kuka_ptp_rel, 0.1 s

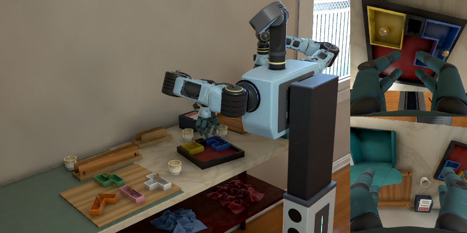R joints 114 85 -89 128 -72 108 137, 337 -319 299, 0 0 -100, 0 100 0, 112, tips 19 -66 131, 19 66 131, -19 66 131, -19 -66 131. L joints 97 9 -110 89 -83 73 -17, 435 -22 103, 0 3 -100, -9 -100 -3, 25, tips 19 21 131, 19 -21 131, -19 -20 131, -19 20 131. Torso joints 796. Base. Camera -835 1349 872, 69 -64 -34, -69 -72 -6

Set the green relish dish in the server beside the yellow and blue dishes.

R: PTP_REL {A1 0.00, A2 0.10, A3 -0.01, A4 0.01, A5 -0.02, A6 0.01, A7 -0.09}
L: PTP_REL {A1 0.65, A2 4.47, A3 -0.83, A4 2.04, A5 -0.26, A6 -0.34, A7 4.39}
L: GRIP(24.7)
